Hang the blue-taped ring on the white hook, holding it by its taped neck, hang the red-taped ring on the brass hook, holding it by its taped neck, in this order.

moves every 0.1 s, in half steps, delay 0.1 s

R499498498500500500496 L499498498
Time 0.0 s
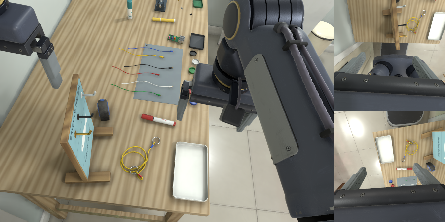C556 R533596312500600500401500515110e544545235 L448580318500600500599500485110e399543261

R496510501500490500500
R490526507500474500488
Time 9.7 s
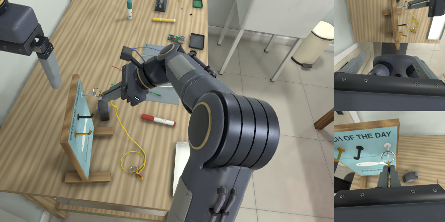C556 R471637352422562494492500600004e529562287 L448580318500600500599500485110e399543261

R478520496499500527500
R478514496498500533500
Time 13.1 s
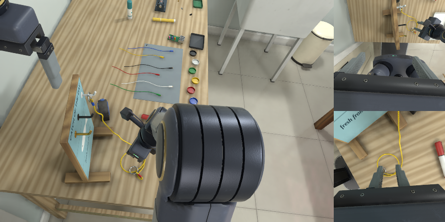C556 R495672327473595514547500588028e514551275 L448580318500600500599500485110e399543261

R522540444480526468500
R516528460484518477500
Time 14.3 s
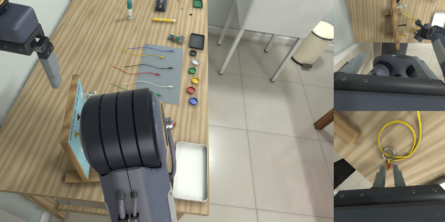C556 R501690315491599489564514576016e497562286 L448580318500600500599500485110e399543261

R499516496
R501504497500500500500
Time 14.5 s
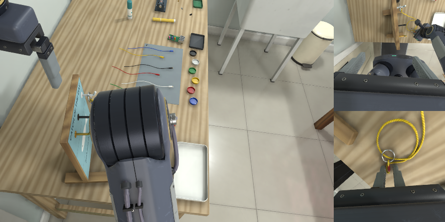C556 R501693314490599488564515576016e498564289 L448580318500600500599500485110e399543261

R502500499500500500484
hold
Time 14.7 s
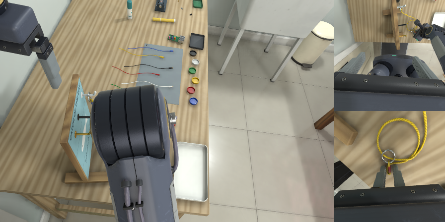C556 R500694314490599488564515576016e498565290 L448580318500600500599500485110e399543261

hold
hold
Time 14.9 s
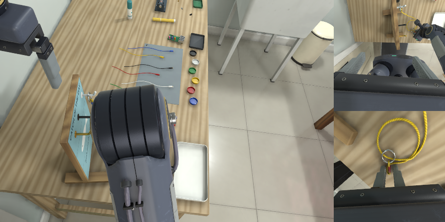C556 R501694314490599488564515576016e498565290 L448580318500600500599500485110e399543261

hold
hold
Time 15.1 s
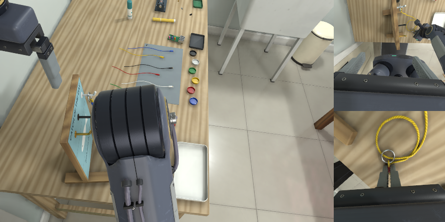C556 R501694314490599488564515576005e498565290 L448580318500600500599500485110e399543261

hold
hold
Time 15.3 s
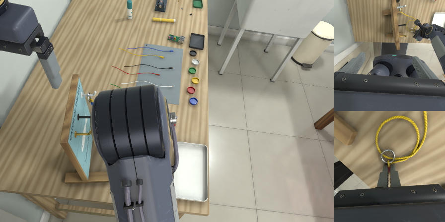C556 R501694314490599488564515576004e498565290 L448580318500600500599500485110e399543261

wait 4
R497478499505494504500
R497452502508488509500
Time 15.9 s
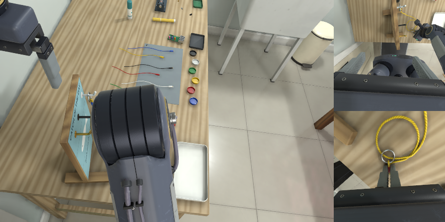C556 R501694314490599488563515576004e498565290 L448580318500600500599500485110e399543261

R492424503516482516500
R486406507520474522500
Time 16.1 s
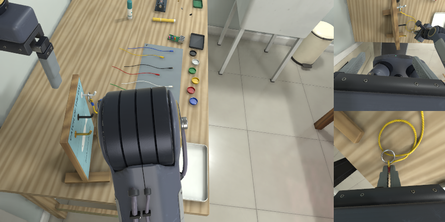C556 R500687315486599492558514580004e501561286 L448580318500600500599500485110e399543261

R478402510524468527500 L501498497
R470404513524466532500
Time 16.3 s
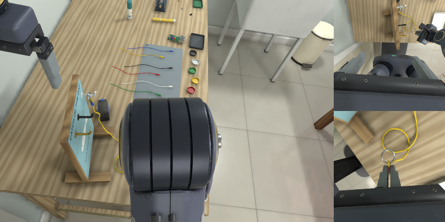C556 R498676316478598499548512587004e508554278 L448580318500600500599500485110e399543261

R466406514522466536500
R465410512519466538500
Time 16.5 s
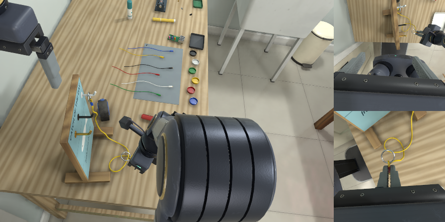C556 R495666317466594504535509593004e517549270 L448580318500600500599500485110e399543261

R463408513518466541500
R465412512516468540500
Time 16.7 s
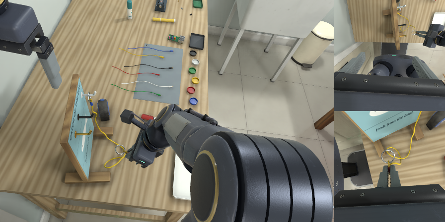C556 R491656319452588505522506597004e526547265 L448580318500600500599500485110e399543261

R464410510511470541500
R466414507507470539500
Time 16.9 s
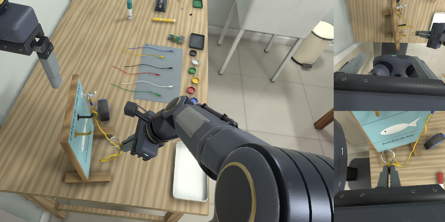C556 R487647320439579504509502600004e531547262 L448580318500600500599500485110e399543261

R472432505503476532500
R481452504501484523500
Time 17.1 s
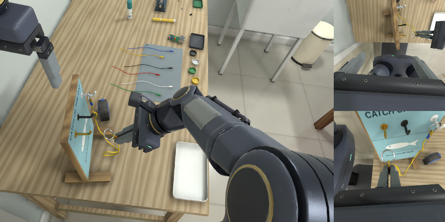C556 R484638321429570498498500600004e534547261 L448580318500600500599500485110e399543261

R490474500500492514500
hold
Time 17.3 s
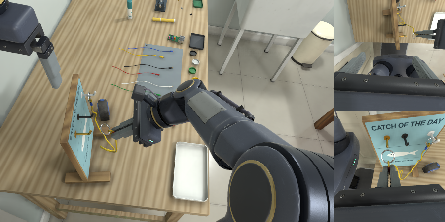C556 R482633322424565495493499600004e535548262 L448580318500600500599500485110e399543261

R499500498
hold
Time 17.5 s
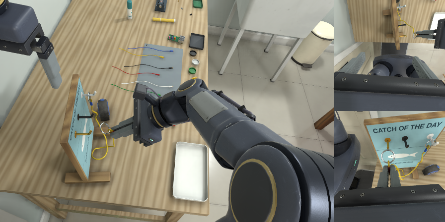C556 R482633322423564495493500600004e535548263 L448580318500600500599500485110e399543261

hold
hold
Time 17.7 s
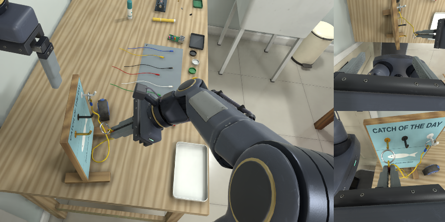C556 R482633322423564495493500600004e535548263 L448580318500600500599500485110e399543261

hold
hold
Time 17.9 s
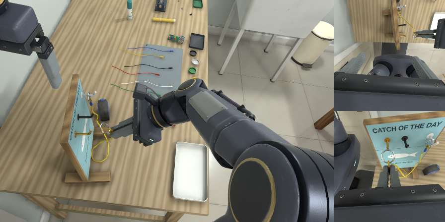C556 R482633322423564495493500600004e535548263 L448580318500600500599500485110e399543261

hold
hold
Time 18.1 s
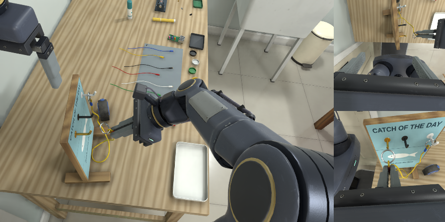C556 R482633322423564495493500600004e535548263 L448580318500600500599500485110e399543261

hold
hold
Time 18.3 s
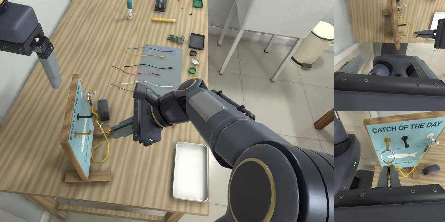C556 R482633322423564495493500600004e535548263 L448580318500600500599500485110e399543261

hold
hold
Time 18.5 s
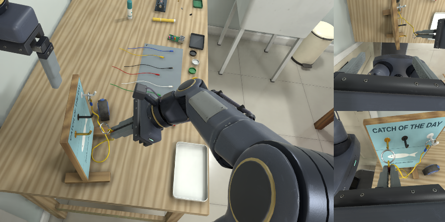C556 R482633322423564495493500600004e535548263 L448580318500600500599500485110e399543261

hold
hold
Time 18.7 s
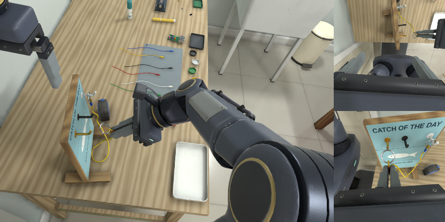C556 R482633322423564495493500600004e535548263 L448580318500600500599500485110e399543261

hold
hold
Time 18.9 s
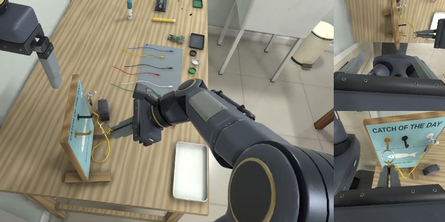C556 R482633322423564495493500600004e535548263 L448580318500600500599500485110e399543261

R486502497500498507500
R471506496499498513500
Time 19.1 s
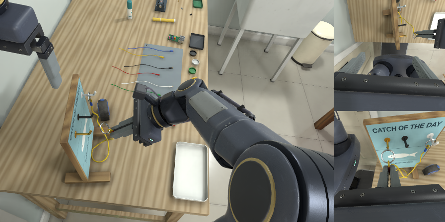C556 R482633322423564495493500600004e535548263 L448580318500600500599500485110e399543261

R465510495
R468514495501500504500
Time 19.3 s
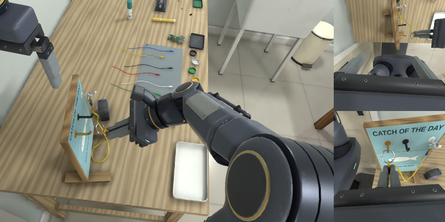C556 R478634321420560493492500600004e535549265 L448580318500600500599500485110e399543261

R472518495501500504500
R478520496500500510500
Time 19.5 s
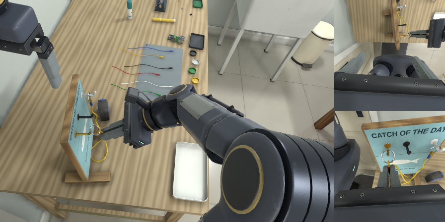C556 R475636321419559494492500600004e534550267 L448580318500600500599500485110e399543261

R481520496498500518500e499518537
R479520498498500528500e504526545
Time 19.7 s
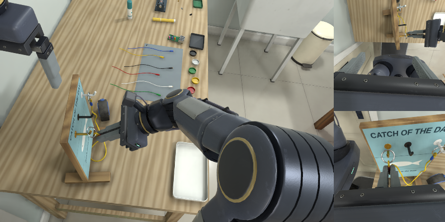C556 R472638321417555493492500600004e534551270 L448580318500600500599500485110e399543261

R476516497498500533500
R476512497498502533500
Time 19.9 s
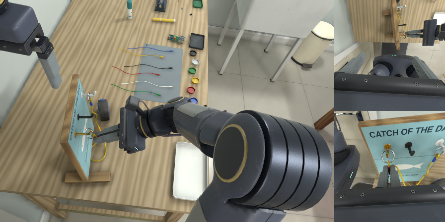C556 R470641321411545493492500600004e534554274 L448580318500600500599500485110e399543261

R481508496497502531500
R485508496496500527500
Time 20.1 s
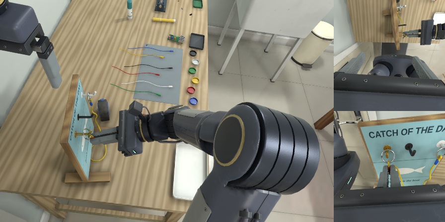C556 R467642321406534493492500600004e536558280 L448580318500600500599500485110e399543261

R492504498499500516500
hold
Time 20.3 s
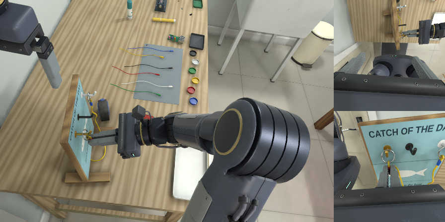C556 R466643321404525492492500600004e537562284 L448580318500600500599500485110e399543261

hold
hold
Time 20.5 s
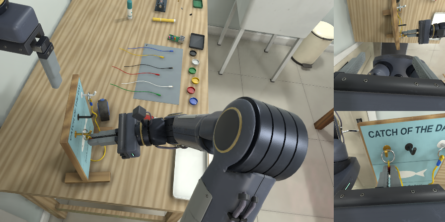C556 R466643321403525493492500600004e538563285 L448580318500600500599500485110e399543261

R501500497500500500524
hold
hold
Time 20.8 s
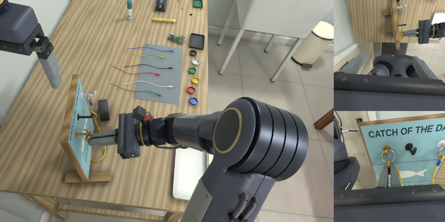C556 R466643321403525493492500600004e538563285 L448580318500600500599500485110e399543261

hold
hold
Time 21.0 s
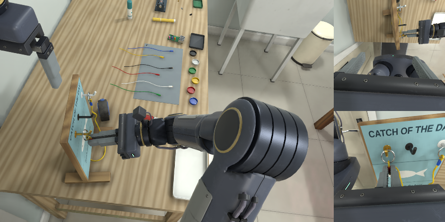C556 R466643321403525493492500600013e538563285 L448580318500600500599500485110e399543261

hold
R503498498
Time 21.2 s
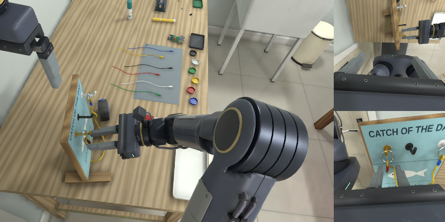C556 R466643321403525493492500600028e538563285 L448580318500600500599500485110e399543261

R519500499501500497500
R540502502502500492504
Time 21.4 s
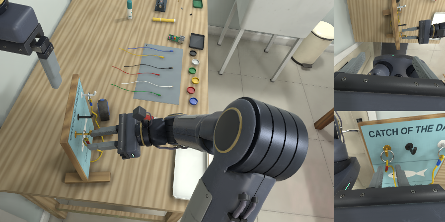C556 R466643321403525493492500600028e538563285 L448580318500600500599500485110e399543261

R560502503502500489500
R577500503501500487528
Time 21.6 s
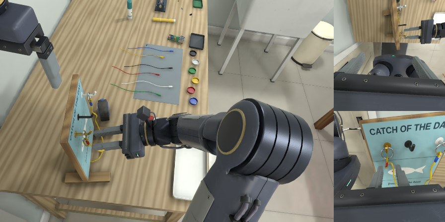C556 R470643321404527493493500600028e539562284 L448580318500600500599500485110e399543261

R583488504501500487500
R581478505501498487538
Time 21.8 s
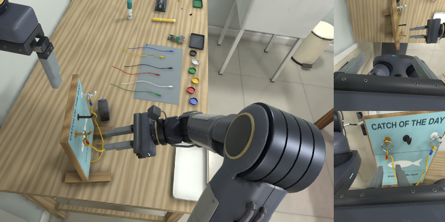C556 R479643321405532493493500600032e541560281 L448580318500600500599500485110e399543261

R563476503500498490500
R543480502500500493500
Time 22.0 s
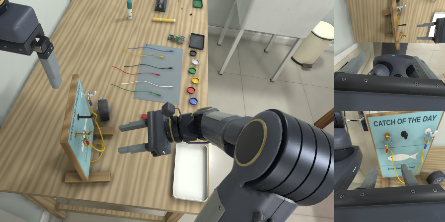C556 R488641322407537493492500600061e543559277 L448580318500600500599500485110e399543261

R522488500
hold
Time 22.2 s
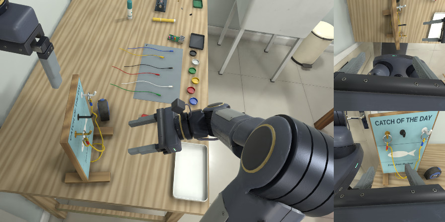C556 R493639323408539493492500600070e544557275 L448580318500600500599500485110e399543261

hold
hold
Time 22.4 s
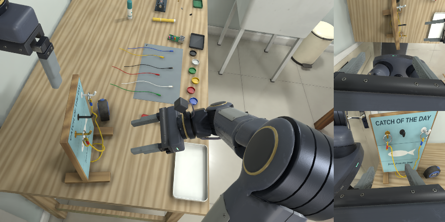C556 R494639323408539493492500600070e544557274 L448580318500600500599500485110e399543261

hold
hold
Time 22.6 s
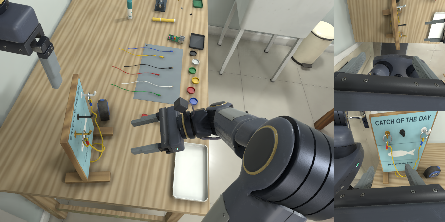C556 R494639323408539493492500600070e544557275 L448580318500600500599500485110e399543261

hold
hold
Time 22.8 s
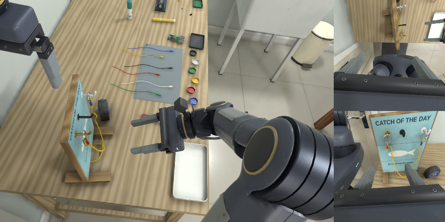C556 R494639323408539493492500600070e544557275 L448580318500600500599500485110e399543261

hold
hold
